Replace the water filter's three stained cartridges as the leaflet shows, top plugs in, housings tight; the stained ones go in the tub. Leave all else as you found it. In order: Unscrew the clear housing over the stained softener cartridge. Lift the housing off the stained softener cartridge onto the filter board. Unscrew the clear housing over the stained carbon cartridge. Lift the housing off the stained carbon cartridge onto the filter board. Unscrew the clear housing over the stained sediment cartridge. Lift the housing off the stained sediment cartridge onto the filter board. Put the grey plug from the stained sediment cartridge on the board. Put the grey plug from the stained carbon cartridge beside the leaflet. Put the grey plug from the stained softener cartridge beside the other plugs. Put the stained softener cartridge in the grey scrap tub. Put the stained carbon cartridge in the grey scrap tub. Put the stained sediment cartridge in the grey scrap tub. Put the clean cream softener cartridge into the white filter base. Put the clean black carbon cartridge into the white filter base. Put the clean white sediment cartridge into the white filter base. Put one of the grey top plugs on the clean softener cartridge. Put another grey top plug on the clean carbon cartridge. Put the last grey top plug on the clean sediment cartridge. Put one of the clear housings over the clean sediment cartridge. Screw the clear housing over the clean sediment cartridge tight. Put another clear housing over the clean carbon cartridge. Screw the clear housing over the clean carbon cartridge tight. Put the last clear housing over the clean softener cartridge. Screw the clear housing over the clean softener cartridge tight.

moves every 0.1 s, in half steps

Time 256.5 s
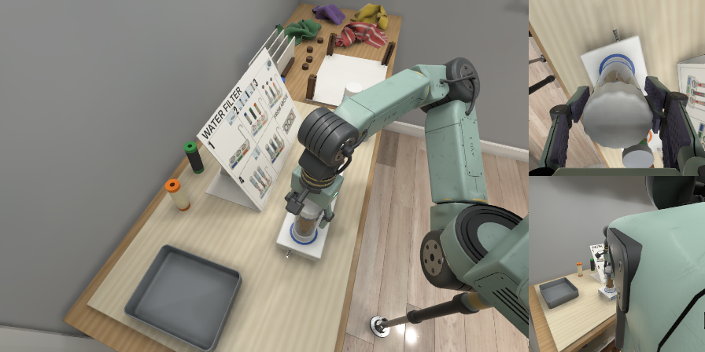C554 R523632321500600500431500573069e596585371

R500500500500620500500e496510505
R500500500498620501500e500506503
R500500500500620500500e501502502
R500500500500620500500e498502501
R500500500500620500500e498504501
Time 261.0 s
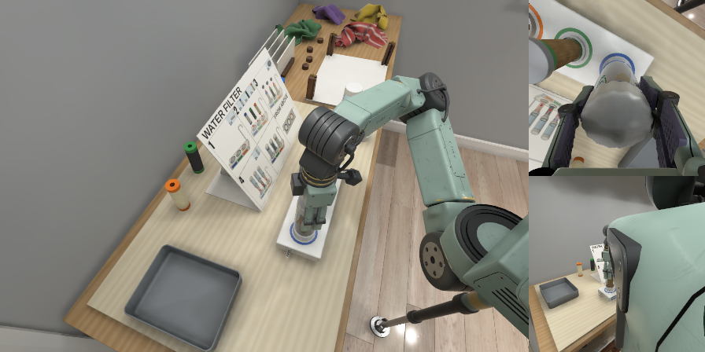C554 R523631321500600500509500400057e590596376

hold
hold
R500500500
R500502500500508500500
R500500500500548500500
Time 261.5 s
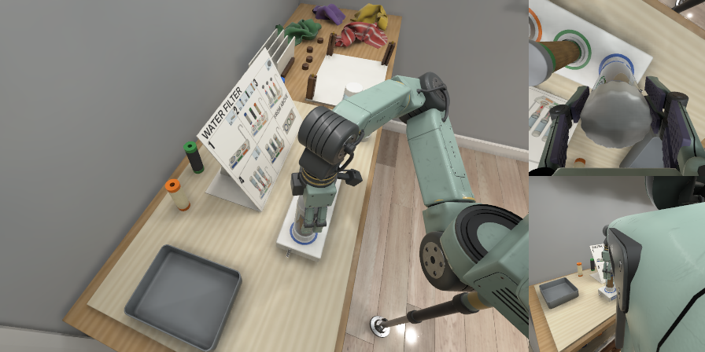C554 R523631321500600500503500400069e590596375

R500500500500588500500
R500500500500610500500
R500500500500612500500e526458481
R500500500500612500500e510486493
R500500500500612500500e501506504
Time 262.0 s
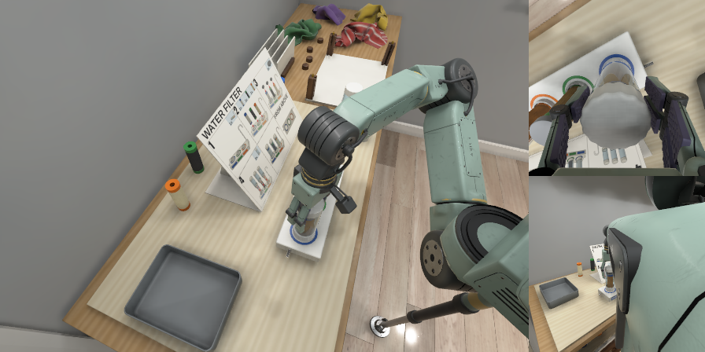C554 R523631321500600500417500444069e596586371

R501500502500614500500e500506503
R500500500500614500500e504496499
R500500500500614500500e502498499
R500500500500614500500e501502502
R500500500500612500500e500504503
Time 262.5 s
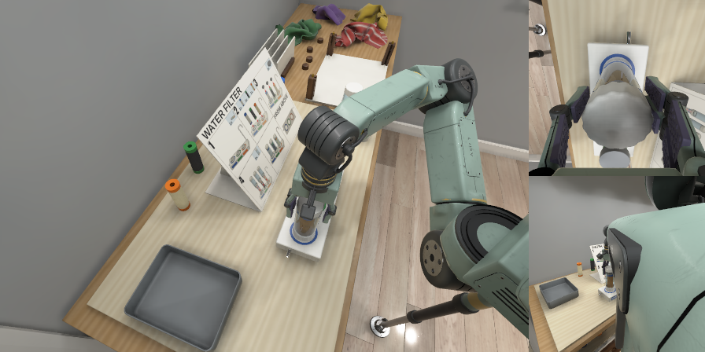C554 R523631321500600500410500544069e596586371

R500500500500612500500e498506504
R500500500500612500500e500504503
R500500500500612500500e503496498
R500500500500614500500e502498499
R500500500500614500500e500500500
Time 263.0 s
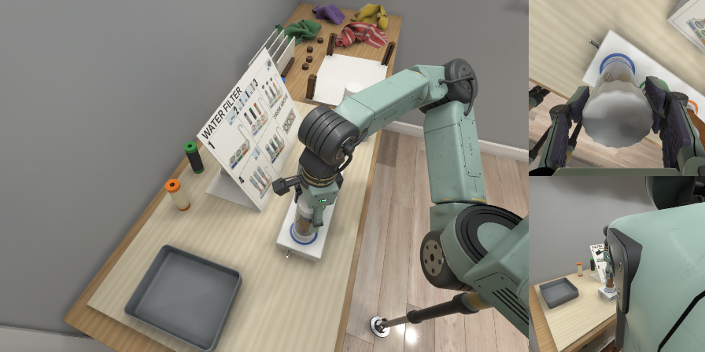C554 R523631321500600500492500600069e596586371

R500500500500614500500e500500500
R500500500500614500500e502498499
R500500500500614500500e498504501
R500500500500616500500e500500500
R500502500500614500500e498502501
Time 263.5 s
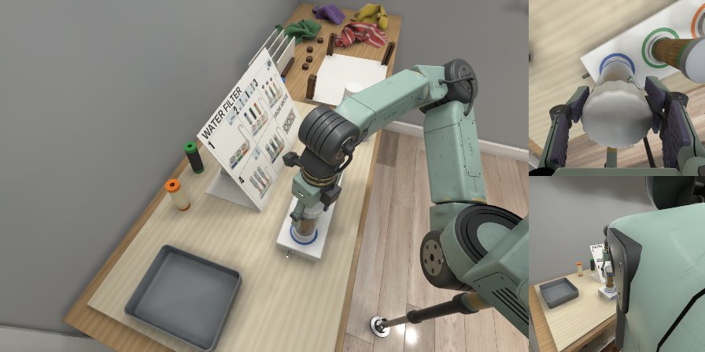C554 R523631321500600500582500557069e596586371

R500500500500604500479e497504502
R500500500500568500500
R500500500500526500500e500500500
hold
hold
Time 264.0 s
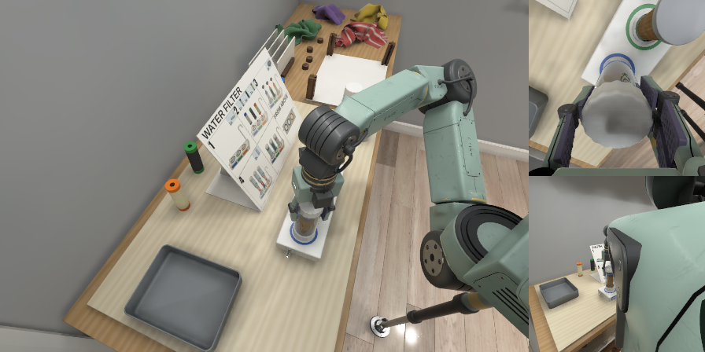C554 R523631321500600500598500520057e596586371

hold
hold
hold
R500500500500492500500
R500500500500452500500
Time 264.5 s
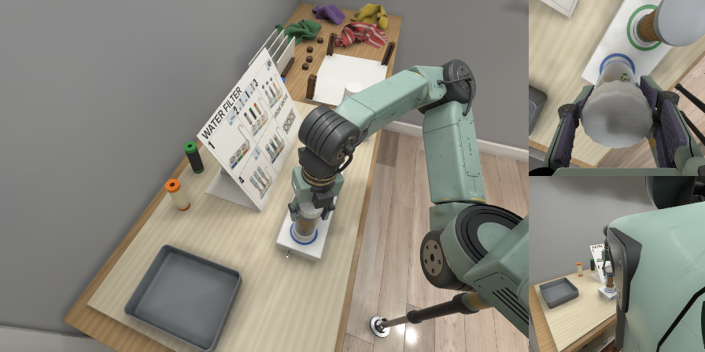C554 R523631321500600500597500526057e596587372

R500500500500410500500
R500500500500392500500e470548520
R500500500500386500500e480530510
R500498500500388500500e497506502
R500498500500388500500e500498500
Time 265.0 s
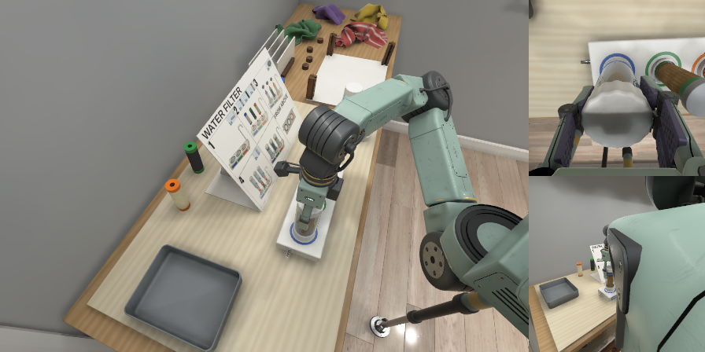C554 R523631321500600500531500595057e591595375

R500498500500386500500e502496499
R500498500500384500500e499498498
R500498500501388502500e496504501
R500498500501388502500e499498498
R499498498501386502500e502496499
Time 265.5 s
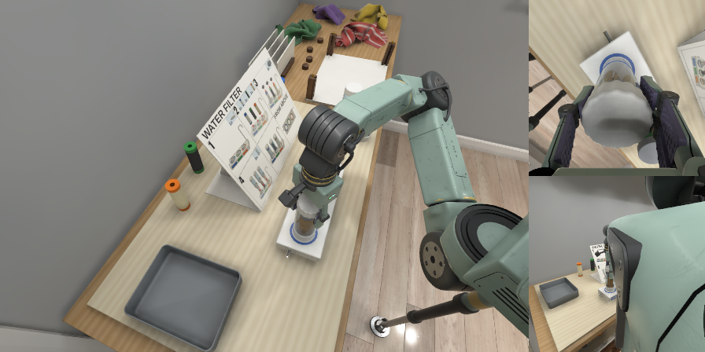C554 R523631321500600500433501574057e590595375

R499498498501386502500e502496499
R499496498501386502500e500498500
R499496498501386502500e498502501
R499496498501386502500e500498500
R500496497500384500500e500498500
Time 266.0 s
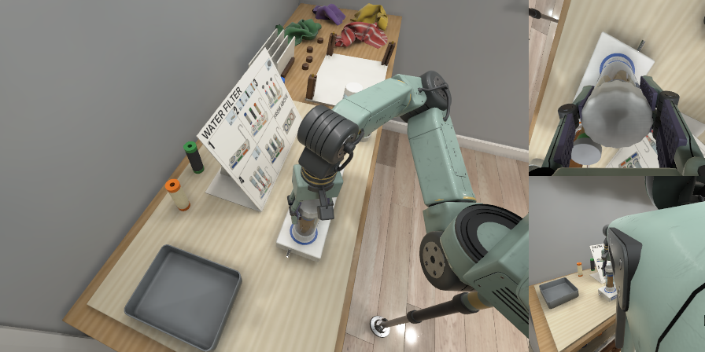C554 R523631321501600500402501480057e590595375

R500496497498384501500e503496498
R500496497498386501500e502498499
R500496497498386501500e506494498
R500496497500384500500e500500500
R500496497500388500500e497506502
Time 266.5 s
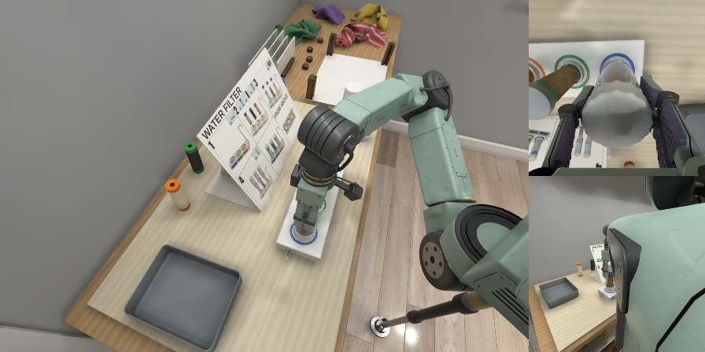C554 R523630321500600500469501405057e590595375

R502494499500396500500e502496499
R502496499500432500500e506492498
hold
R500500500500496500500
hold
R500496500
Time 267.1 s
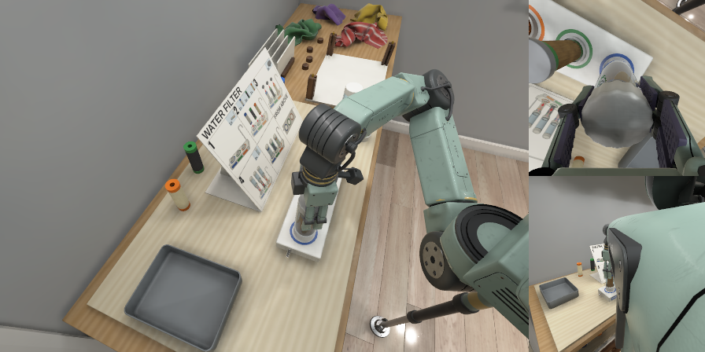C554 R523630321500600501509501400057e591594375

R500476500
R500452500
R500428500e496464485
R500414500e496456481
R500410500e492456479
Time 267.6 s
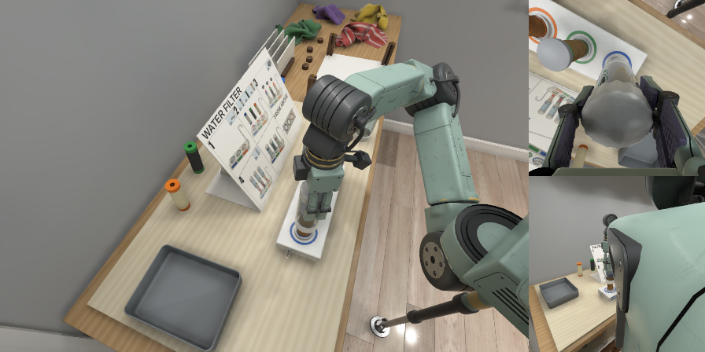C554 R523615321500600500509500400057e590587372

R499412498e490456477
R499418496e489458476
R501430484500502500500e489460476
R502450459500504500500e485458474
R501476434500508500500e483456470
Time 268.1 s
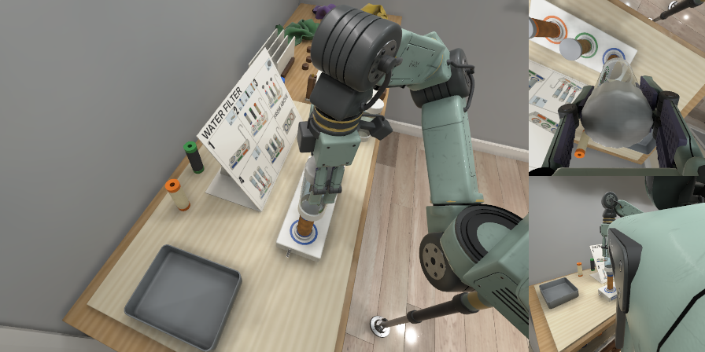C554 R523596317500600500507500400057e587576366

R499508421500510500500e468478481
R497540422500512500500e456502495
R495572434497514500500e450524507
R495592446497516500500e454534515
R493604458497516500500e452546519
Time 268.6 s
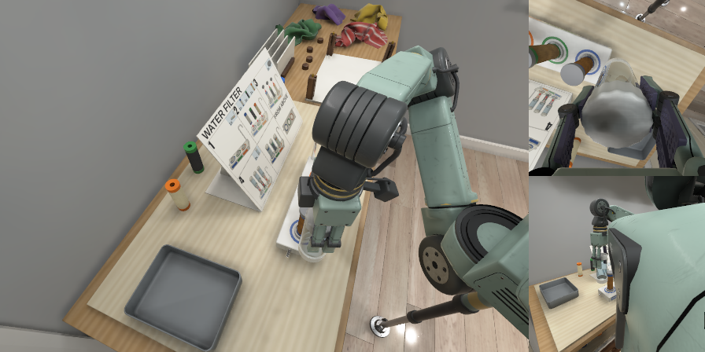C554 R522608298500600501495501400057e576576364

R492606463498516501500e453550518
R493608468498514501500
R495602474498512501500e464544512
R496586481498508501500e461552514
R496566488498506501500e473542510
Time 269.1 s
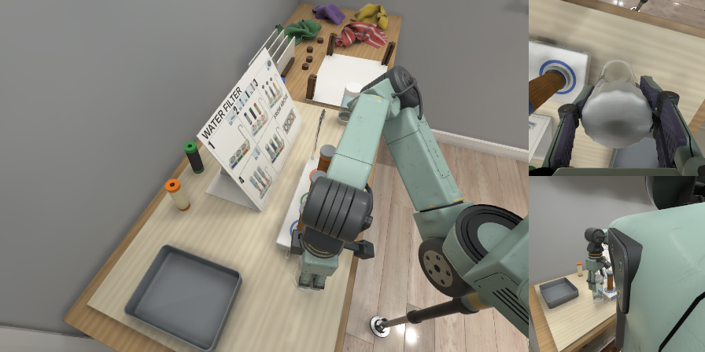C554 R521635290500600500484500401057e565588367

R499544496
R502526499
R500512500
hold
hold
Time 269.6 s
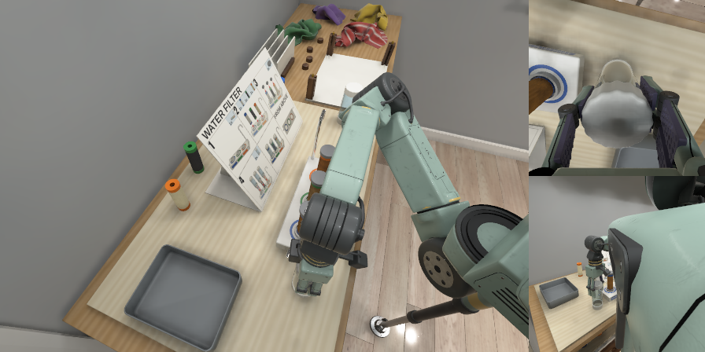C554 R521642290500600500482500402057e563592368

R500502500500500500515
hold
hold
hold
hold
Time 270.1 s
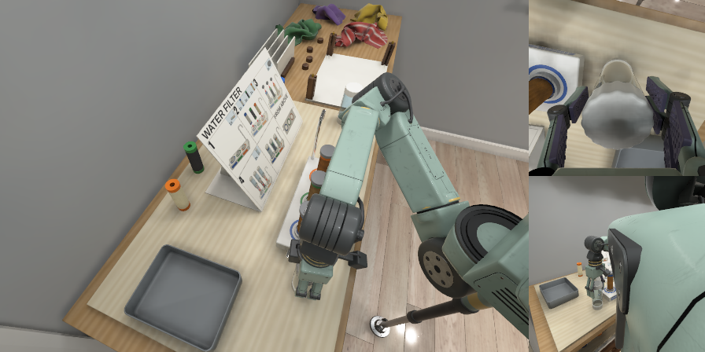C554 R521642290500600500482500402072e563592368

hold
R500486500
R500464500
R500438500
R500416500
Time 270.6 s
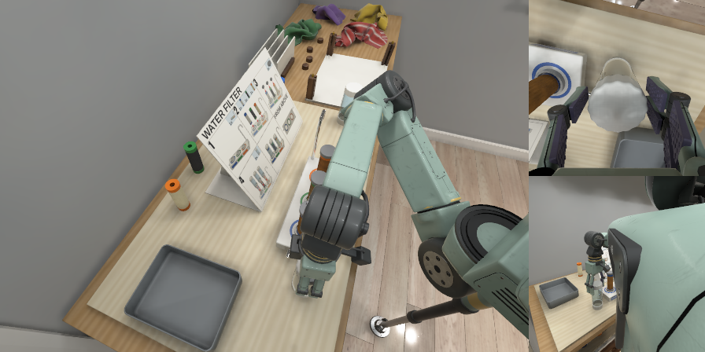C554 R521635290500600500482500402072e564589367

R500412510500506500488
R503424528499516498500
R506444555500530497500e553480508
R508464581502542499500e578490517
R509480598500550500500
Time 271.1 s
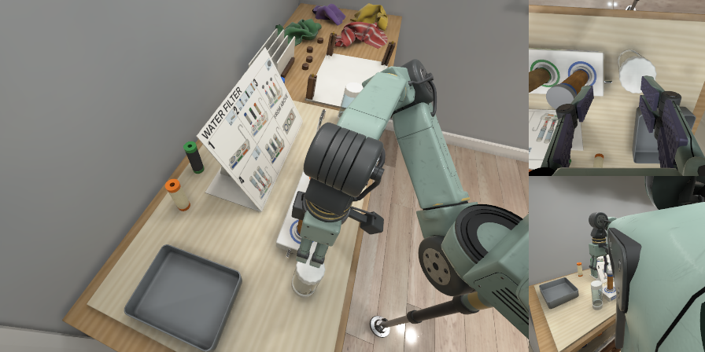C554 R522617300500600500462500407060e575584368

R508496601500550500500
R506508588502540499500
R505514566502526499500
R502510539503514500500
R500506517
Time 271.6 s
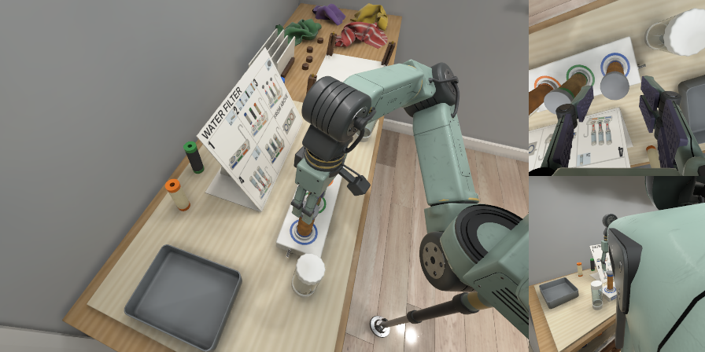C554 R523618320500600500436500423060e590589372

hold
R500500500500500500500
hold
R500510500
R499528498
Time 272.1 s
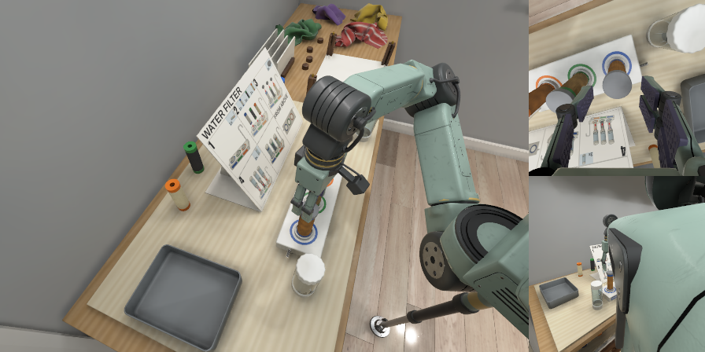C554 R523619321500600500435500424060e590589373

R498540501
R498540501
R500530500
hold
hold
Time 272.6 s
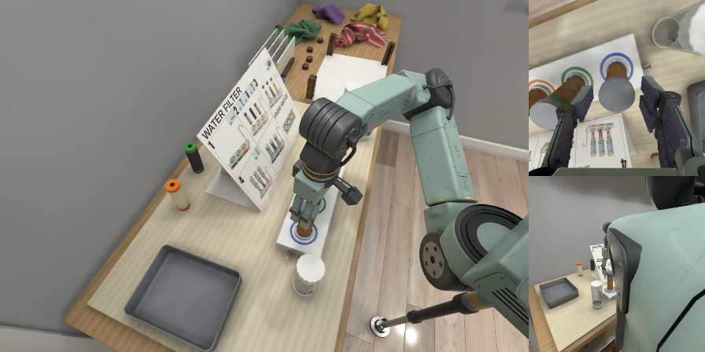C554 R523627321500600500435500424060e590593374

hold
R500500500500500500473
hold
hold
hold
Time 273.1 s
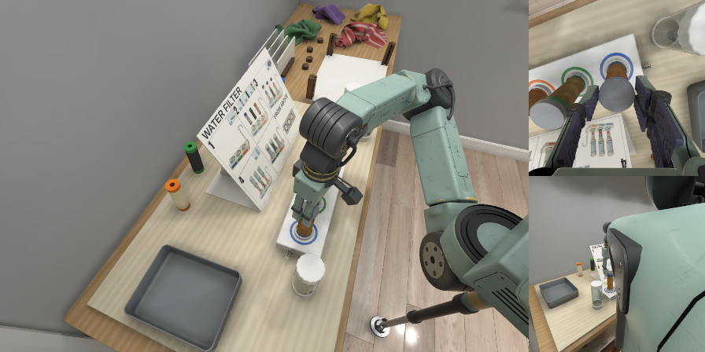C554 R523627321500600500435500424043e590593374

hold
hold
hold
hold
hold
hold
